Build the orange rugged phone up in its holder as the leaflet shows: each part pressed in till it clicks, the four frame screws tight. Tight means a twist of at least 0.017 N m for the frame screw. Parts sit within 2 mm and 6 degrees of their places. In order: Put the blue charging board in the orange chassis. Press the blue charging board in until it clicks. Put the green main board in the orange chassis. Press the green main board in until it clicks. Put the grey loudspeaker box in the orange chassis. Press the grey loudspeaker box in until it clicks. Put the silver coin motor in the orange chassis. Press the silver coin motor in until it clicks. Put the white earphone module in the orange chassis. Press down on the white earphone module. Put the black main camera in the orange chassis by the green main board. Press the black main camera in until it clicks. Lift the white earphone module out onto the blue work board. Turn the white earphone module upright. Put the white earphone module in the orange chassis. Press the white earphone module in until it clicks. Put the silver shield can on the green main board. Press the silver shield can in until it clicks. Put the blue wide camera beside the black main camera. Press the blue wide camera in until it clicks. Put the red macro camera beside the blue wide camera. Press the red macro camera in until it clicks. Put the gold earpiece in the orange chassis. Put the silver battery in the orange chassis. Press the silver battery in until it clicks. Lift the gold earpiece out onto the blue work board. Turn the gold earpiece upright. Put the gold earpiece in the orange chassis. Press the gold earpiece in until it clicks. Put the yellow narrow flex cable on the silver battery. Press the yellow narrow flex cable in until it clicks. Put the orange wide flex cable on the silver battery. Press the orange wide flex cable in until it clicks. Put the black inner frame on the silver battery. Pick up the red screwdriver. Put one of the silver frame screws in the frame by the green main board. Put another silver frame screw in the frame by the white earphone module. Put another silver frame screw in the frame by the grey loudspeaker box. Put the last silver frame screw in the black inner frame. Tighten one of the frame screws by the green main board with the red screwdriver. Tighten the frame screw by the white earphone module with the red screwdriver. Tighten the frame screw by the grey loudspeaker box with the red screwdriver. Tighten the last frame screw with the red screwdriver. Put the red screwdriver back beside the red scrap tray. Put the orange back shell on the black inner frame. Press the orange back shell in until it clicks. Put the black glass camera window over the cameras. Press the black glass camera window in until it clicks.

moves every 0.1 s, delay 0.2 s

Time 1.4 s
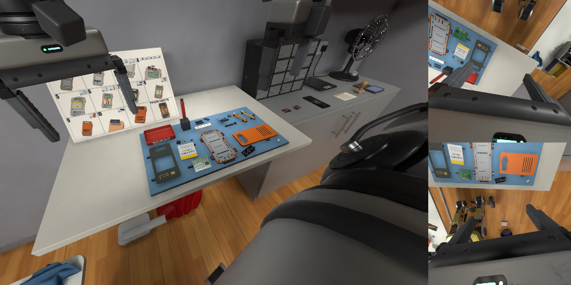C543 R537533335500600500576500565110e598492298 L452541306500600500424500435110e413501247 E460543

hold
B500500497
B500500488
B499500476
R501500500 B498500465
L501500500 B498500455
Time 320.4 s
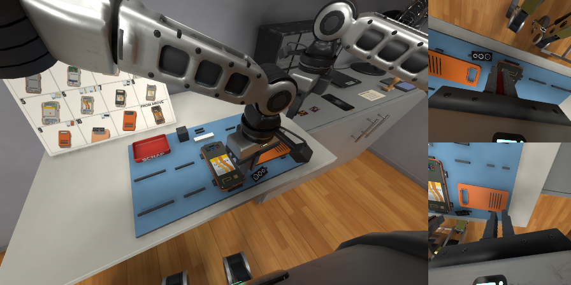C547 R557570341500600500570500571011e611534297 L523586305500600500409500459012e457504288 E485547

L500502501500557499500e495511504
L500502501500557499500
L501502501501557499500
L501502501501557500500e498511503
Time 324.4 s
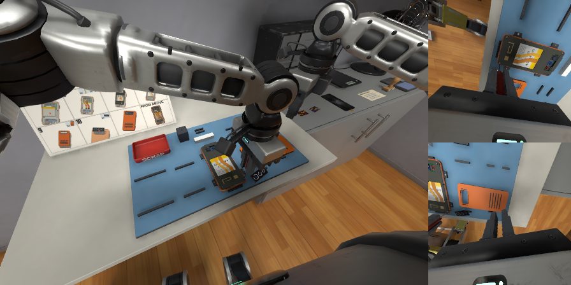C547 R557570341500600500570500571011e611534297 L523585305500600500448500585012e454511291 E485547

L500500500500443500500
L500500500500443500500e505487495
L500500500500444500500
L500500500500444500500e506487494
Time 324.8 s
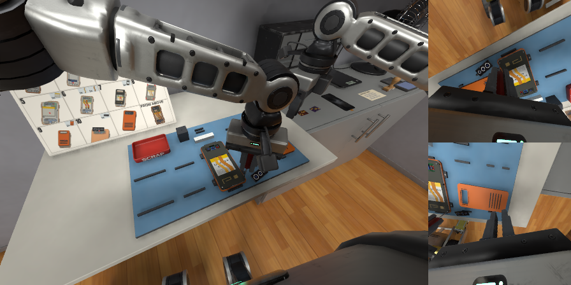C547 R557570341500600500570500571011e611534297 L523584305500600500401500517012e456506289 E485547

L500501500500447500500
L500504500500467500500
L500507500500493499500e498507503
L500506500500521500500e493516507
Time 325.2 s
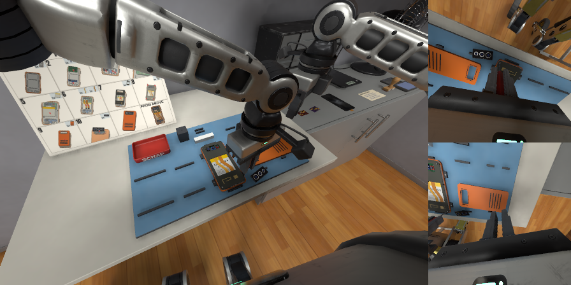C547 R557570341500600500570500571011e611534297 L522585305500600500422500438012e459501287 E485547

L500506500500543500500e493518508
L500505501500553500500e494515506
L500505501500555500500e495513505
L500505501500556499500e495513505
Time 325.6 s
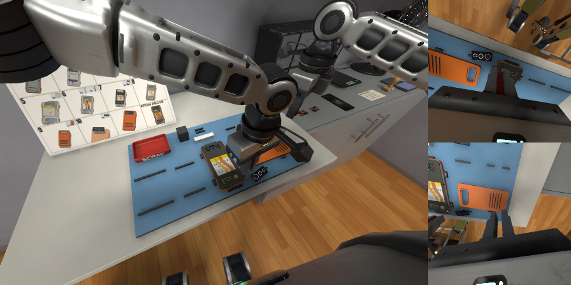C547 R557570341500600500570500571011e611534297 L523586305500600499410500457012e457506289 E485547

L500505501500556499500e495512504
L500505501501555499500
L501505501501555500500
L501505501500555500500
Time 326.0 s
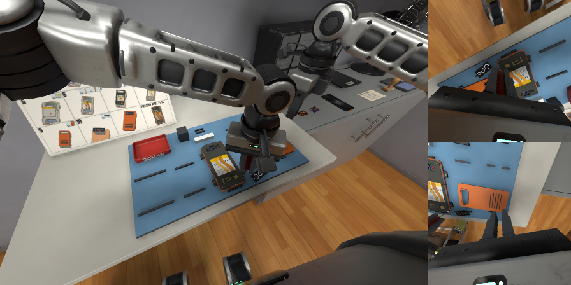C547 R557570341500600500570500571011e611534297 L522586305500600499407500537012e455510291 E485547

L501505501500556499500e498511503
L501505501500556499500e498508502
L501505501500555499500e498508502
L501505500500555499500e498509502
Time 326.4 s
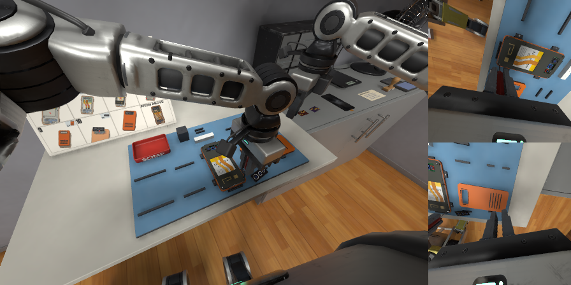C547 R557570341500600500570500571011e611534297 L522586305499600500464500593012e454514292 E485547

L501505500500556499500e498510502
L501505500500556499500e498510502
L501505500500556500500e500510502
L501505500500556500500e500510502
